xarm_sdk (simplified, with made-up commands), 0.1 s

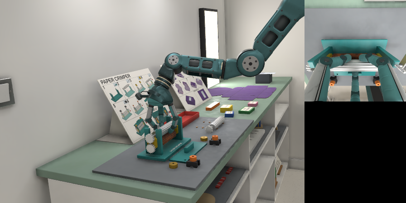R 596 -56 948, 0 0 -100, -84 -55 0, 31, tips 0 -21 150, 17 10 151, -27 15 152. Base. Camera 561 1089 1277, 6 -98 -19, -100 -4 -7
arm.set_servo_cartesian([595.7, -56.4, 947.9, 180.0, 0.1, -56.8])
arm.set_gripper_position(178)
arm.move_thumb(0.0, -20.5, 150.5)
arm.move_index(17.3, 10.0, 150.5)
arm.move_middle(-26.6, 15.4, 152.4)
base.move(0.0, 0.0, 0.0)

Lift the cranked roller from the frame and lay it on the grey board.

arm.set_servo_cartesian([594.8, -56.6, 967.8, 180.0, 0.1, -56.8])
arm.set_gripper_position(93)
arm.move_thumb(0.0, -16.0, 148.7)
arm.move_index(9.1, 5.1, 146.8)
arm.move_middle(-13.8, 8.5, 147.6)
